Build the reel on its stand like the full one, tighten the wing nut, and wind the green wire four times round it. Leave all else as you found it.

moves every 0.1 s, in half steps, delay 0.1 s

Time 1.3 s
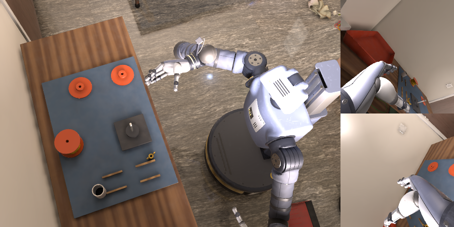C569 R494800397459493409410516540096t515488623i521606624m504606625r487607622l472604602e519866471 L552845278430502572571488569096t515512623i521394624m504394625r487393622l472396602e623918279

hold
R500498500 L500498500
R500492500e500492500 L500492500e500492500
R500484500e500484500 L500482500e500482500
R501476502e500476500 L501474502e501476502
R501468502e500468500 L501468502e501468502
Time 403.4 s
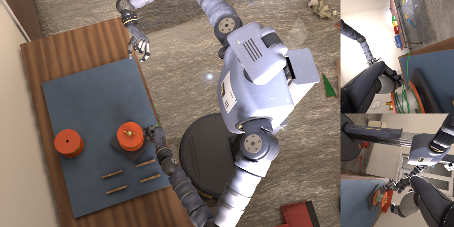C569 R466839447472553420593493463037t515521624i524572626m506573626r490540566l478539560e526798520 L477871371421547540458508409000t517453624i525448626m507453625r490457556l478459551e547828268

L499500436500524500500e566542503
L489494432504528503500e531516500
L473492435505526502500
L459492444504522500500
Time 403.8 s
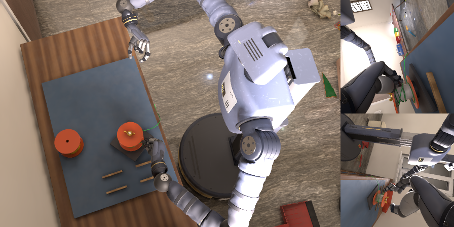C569 R466839447472553420593493463037t515521624i524572626m506573626r490540566l478539560e526798520 L474871357430545555442509419000t517453624i525448626m507453625r490457556l478459551e556834268

L450494453504518500500
L443492466503516501500
L437492477503512501500
L442492486496500493500
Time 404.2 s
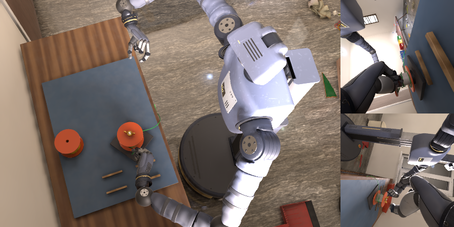C569 R466839447472553420593493463037t515521624i524572626m506573626r490540566l478539560e526798520 L462869349437543565433511427000t517453624i525448626m507453626r490457556l478459551e546835273

L454492496488488484500
L460490504482480478500
L463490507480478477500
L463490511480480474500
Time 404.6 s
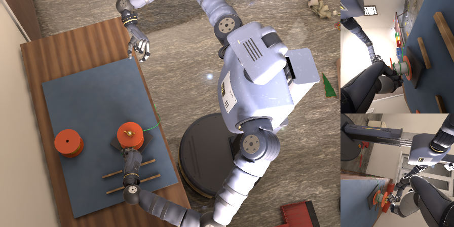C569 R466839447472553420593493463037t515521624i524572626m506573626r490540566l478539560e526798520 L453868349438560551444511418000t517453624i525448626m507453626r490457556l478459551e537830274

L461490517482480473500
L459492525483480475500
L456492533483480475500
L457492544483480475500
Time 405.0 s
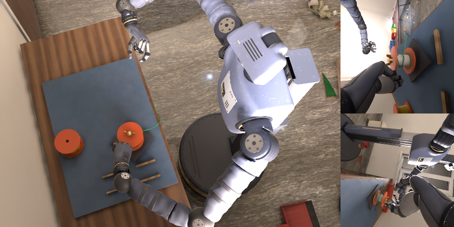C569 R466839447472553420592493463037t515521624i524572626m506573626r490540566l478539560e526798520 L444867354445577533459509409000t517453624i525448626m507453626r490457556l478459551e525822279

L461494553486484476500
L472496561488488479500
L485498565489494483500
L500500567490500485500
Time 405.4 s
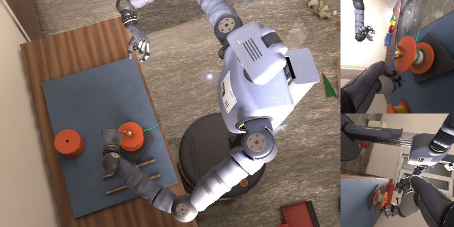C569 R466839447472553420592493463037t515521624i524572626m506573626r490540566l478539560e526798520 L438867367456588520468506405000t517453624i525448626m507453626r490457556l478459551e512817290

L512500565491506487500
L522500563493514490500
L530500556496520496500
L526498539499516498500
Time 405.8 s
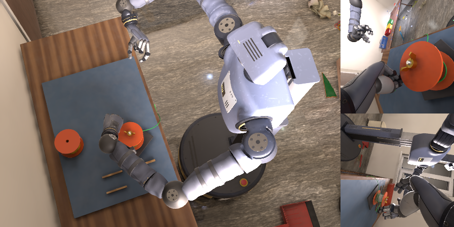C569 R466839447472553420593493463037t515521624i524572626m506573626r490540566l478539560e526798520 L443867380465592518460503409000t517453624i525448626m507453626r490457556l478459551e506815300

hold
L503500501
L499500498500500500500
L500500500
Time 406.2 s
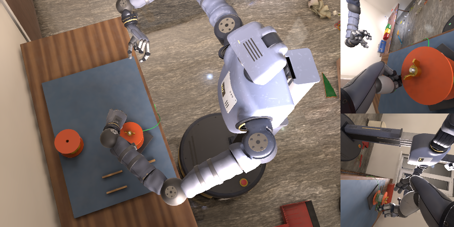C569 R466839447472553420593493463037t515521624i524572626m506573626r490540566l478539560e526798520 L444867382466592520457503410000t517453624i525448626m507453625r490457556l478459551e506815301

L515500513499510503500
L536500527500522504500
L550498529503530505500
L556498523504532509500
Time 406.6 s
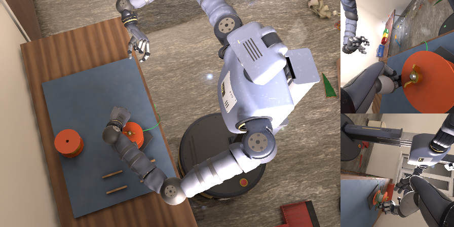C569 R466839447472553420593493463037t515521624i524572626m506573626r490540566l478539560e526798520 L451867387466591525444502417000t517453624i525448626m507453625r490457556l478459551e506816301

L556498515508532512500
L555496506508532512500
L554496500511532513500
L554498491513530513500
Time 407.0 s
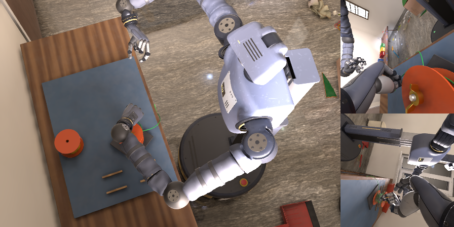C569 R466839447472553420593493463037t515521624i524572626m506573626r490540566l478539560e526798520 L463866389465585539426500433000t517453624i525448626m507453625r490457556l478459551e509819297

L553500481517528512500
L551504472520528513500
L547506464521526514500
L542508455521524512500
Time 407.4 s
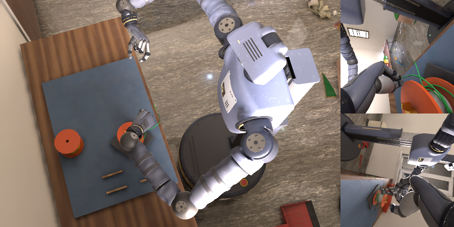C569 R466839447472553420593493463037t515521624i524572626m506573626r490540566l478539560e526798520 L474866384467575557413500450000t517453624i525448626m507453625r490457556l478459551e518824288

L534510447526520512500
L525512443530514512500
L512514438532510511500
L502514437532506511500
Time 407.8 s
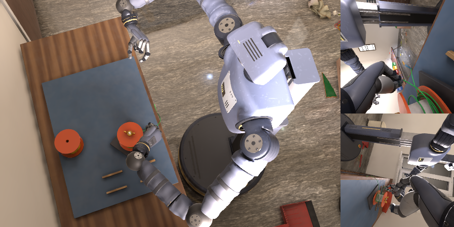C569 R466839447472553420593493463037t515521624i524572626m506573626r490540566l478539560e526798520 L480868372469557576408502461000t517453624i525448626m507453625r490457556l478459551e531830279

L494514438529500510500
L488512439525492505500
L478510442519486502500
L470508448511482499500
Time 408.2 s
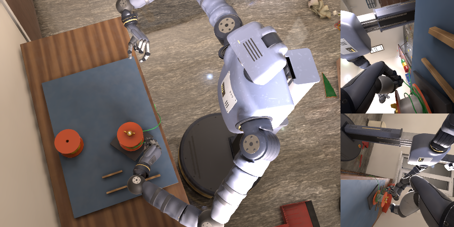C569 R466839447472553420593493463037t515521624i524572626m506573626r490540566l478539560e526798520 L477870359462540583410505457000t517453624i525448626m507453625r490457556l478459551e539833275

L462506454504476496500
L455504462501470493500
L452504475496468491500
L450502485493468490500
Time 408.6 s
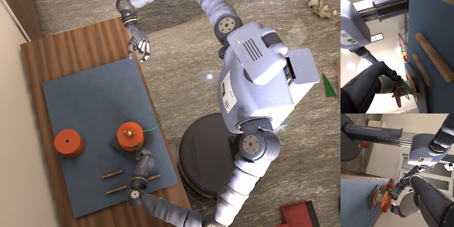C569 R466839447472553420593493463037t515521624i524572626m506573626r490540566l478539560e526798520 L466871350448542574421510439000t517453624i525448626m507453625r490457556l478459551e542833274

L451500495492468488500
L453500503489468487500
L469500504491478491500
L487500502
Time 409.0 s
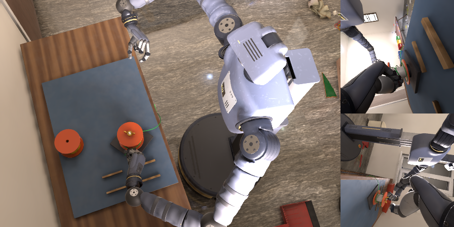C569 R466839447472553420593493463037t515521624i524572626m506573626r490540566l478539560e526798520 L456871350437551559437511423000t517453624i525448626m507453625r490457556l478459551e540831274

L500500500500498500500
hold
hold
L500500500
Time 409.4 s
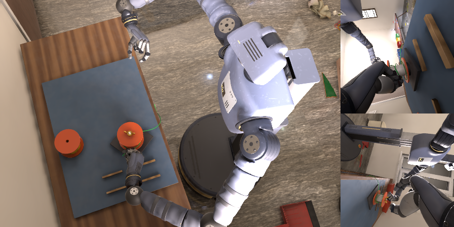C569 R466839447472553420593493463037t515521624i524572626m506573626r490540566l478539560e526798520 L456871350437551558438511423000t517453624i525448626m507453625r490457556l478459551e540831274

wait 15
L499500498t500484493i496510496m499508495r500500501
L499500498499500498500t499499497i499499499m500496498r500502503l500501501
L497500499t497515500i499489500m499484500r501503506l501502506
L496500497t497519501i499489499m499479501r500502509l501502505
L497500495t497525502i499485499m499478502
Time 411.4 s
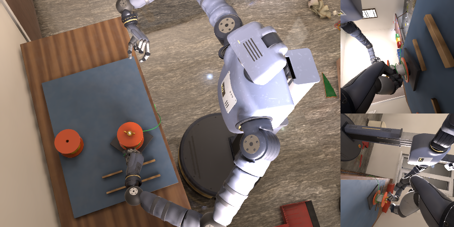C569 R466839447472553420593493463037t515521624i524572626m506573626r490540566l478539560e526798520 L456872349437552558438511423000t517459623i525442626m507445624r490460560l478460554e539831274

L500498496t499514500i498487498m499483500r500500504l500500502
L501496497t499506500i498489499m498486500l500500502
L503494496i499493499m498489500r500500501
L506490495t500499500m499491501l500500502
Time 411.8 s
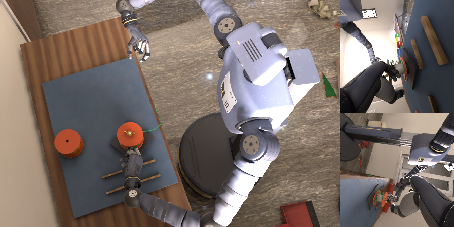C569 R466839446472553420593493463037t515521624i524572626m506573626r490540566l478539560e526798520 L455872347437552558438511423033t515477624i523427624m506429624r490460566l478461558e540831273

L509486491i500499500m499494501
L513484485i500501500
L518480478i500503501m500498501
L523478471i500503501m501502501
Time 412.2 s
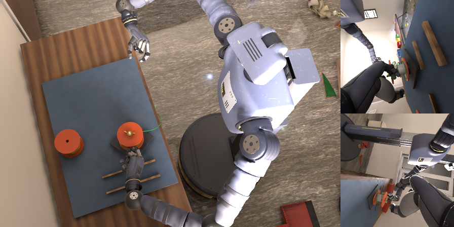C569 R466839447472553420592493463037t515521624i524572626m506573626r490540566l478539560e526798520 L458869344437552558438511423036t515476624i523426624m505423625r490460566l478461559e543829270

L527476469i501503501m501504501
L530476470i501503500m501505500
L528478475i501503500m501505500
L515486486m500505499
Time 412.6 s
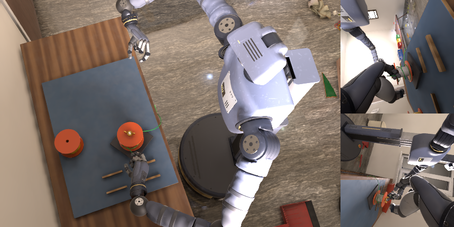C569 R466839447472553420592493463037t515521624i524572626m506573626r490540566l478539560e526798520 L464864337437552558438511422032t515476624i524430625m506426626r490460566l478461559e549825265

L504496496m500504499
Lm500504499
Li499500501
hold
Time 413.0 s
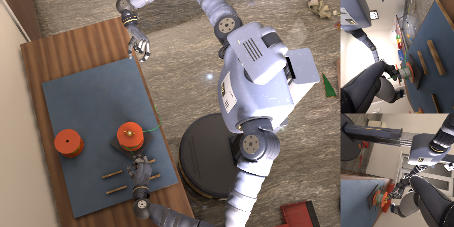C569 R466839447472553420593493463037t515521624i524572626m506573626r490540566l478539560e526798520 L465863336437552558438511422029t515476624i524432625m506431625r490460566l478461559e550824264

hold
hold
L501500502t500504500i500495500m500497500
L501500506t500512500i500485499m500487500
L503502510t500514501i500480499m500482500
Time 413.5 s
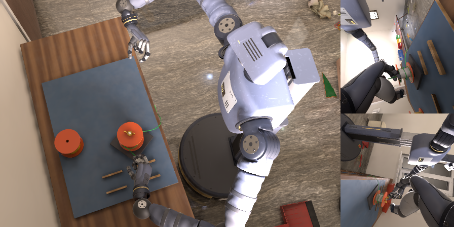C569 R466839447472553420593493463037t515521624i524572626m506573626r490540566l478539560e526798520 L465863337437552558438511423037t515479624i523427626m506427626r490460566l478461559e550824264

L503502510t500511500i500482498m500483499
L504500509i499488499m500489499
L504500509m501494499
L505500506i499499500m501498500
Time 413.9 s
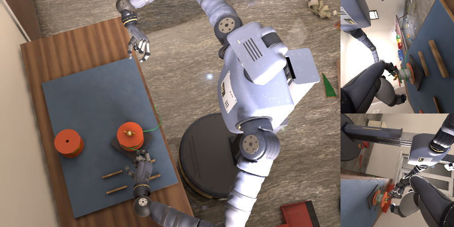C569 R466839447472553420593493463037t515521624i524572626m506573626r490540566l478539560e526798520 L466863339437552558438511422066t515490624i523408624m506410625r490460566l478461559e550825265

L505498506i500502500m501501500
L505498506i500504500m500503500
L506498504i500505500m500504500
L505498502i500505500m500504500
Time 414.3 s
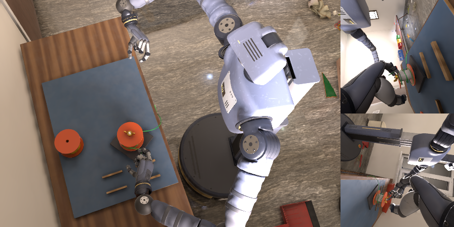C569 R466839447472553420593493463037t515521624i524572626m506573626r490540566l478539560e526798520 L467863340437552558438511423064t515490624i524411624m506412625r490460566l478461559e551825264

L505496502i500505501m500504500
Li500504501
L502500499i500504501m500502500
hold
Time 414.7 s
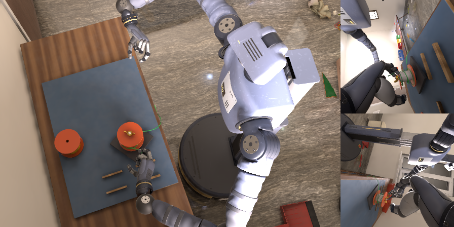C569 R466839447472553420593493463037t515521624i524572626m506573626r490540566l478539560e526798520 L468863340437552558438511423059t515490624i524417625m506416625r490460566l478461559e551824264

hold
Li499501500m498492500
Lm498491500
Lm499491500
Lm500491500
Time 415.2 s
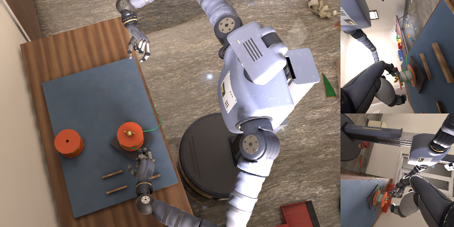C569 R466839447472553420593493463037t515521624i524572626m506573626r490540566l478539560e526798520 L468863340437552558438511423062t515490624i523418626m504409625r490460566l478461559e551824264

Lm500491499
Lm500491499
Lm500491499
Lm500491498
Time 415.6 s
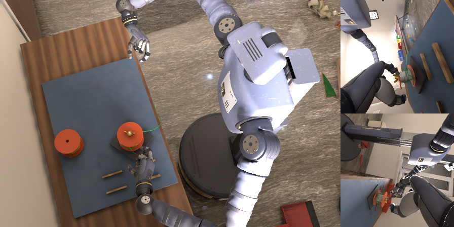C569 R466839447472553420593493463037t515521624i524572626m506573626r490540566l478539560e526798520 L468863340437552558438511423067t515490624i523418626m504398624r490460566l478461559e551824264

Lm500491498
Lm500491498
Lm500491497
Lm500491497
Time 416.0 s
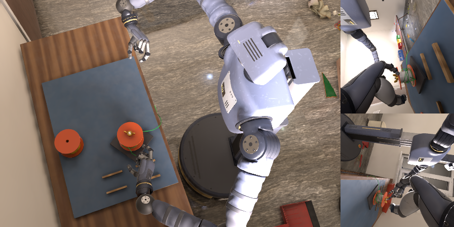C569 R466839447472553420593493463037t515521624i524572626m506573626r490540566l478539560e526798520 L468863340437552558438511423073t515490624i523418626m504387622r490460566l478461559e551824264

L501498497501498497500m500492498
L507492488503492487500
L514486478506486477500m500496499
L515486481508484471500m500496499
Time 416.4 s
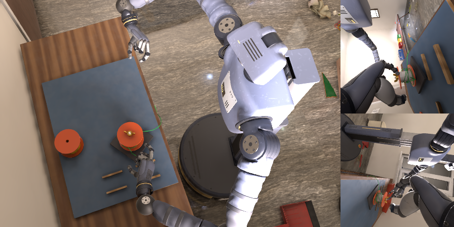C569 R466839447472553420593493463037t515521624i524572626m506573626r490540566l478539560e526798520 L469862338438555556442517420078t515490624i523418626m504378620r490460566l478461559e553822262

L513490487508484471500
L509492491508484471500m500497500
L509494496508482471500m500497500
L511496499505482471500
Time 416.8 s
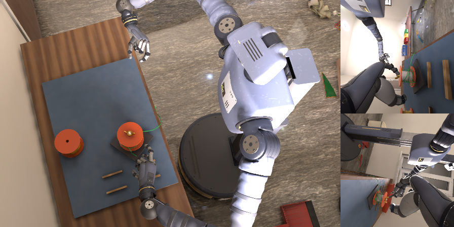C569 R466839447472553420593493463037t515521624i524572626m506573626r490540566l478539560e526798520 L471860336445565553458533415080t515490624i523418626m504373619r490460566l478461559e556819260

L513498500507484470500m500497499
L512498501508484471500m500496499
L511502504506484472500
L511502508508484471500m500497499
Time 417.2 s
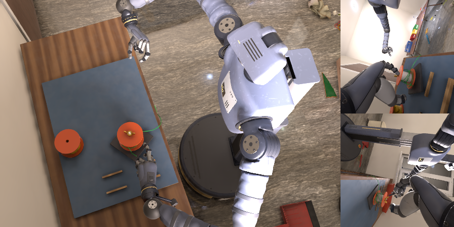C569 R466839447472553420593493463037t515521624i524572626m506573626r490540566l478539560e526798520 L474860335454574549478545413082t515490624i523418626m504369618r490460566l478461559e558817259

L512502510508482471500m500497499
L512504510508482471500m500497498
L512504512508484471500m500497498
L512508516505484471500m500498499
